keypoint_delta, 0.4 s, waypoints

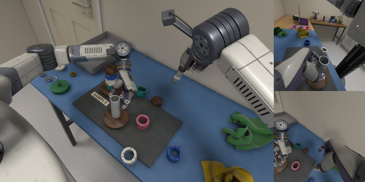R 149 347 392, -22 97 6, 48 6 87, 30, tips 16 15 125, 16 75 126, 6 43 73, -10 40 65, -22 39 59. L -51 559 431, -46 69 -56, -78 -1 63, 31, tips 15 -15 124, 15 -77 125, 7 -44 68, -10 -42 59, -22 -40 54. Camera 675, 4 74 67, 100 -5 0

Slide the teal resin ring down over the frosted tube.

R509585595432464471416475515t499489499i499515500m500500502r500500501l500500501 L494445548524513492523512506t500499500i500499500m499500505r500502506l501501506
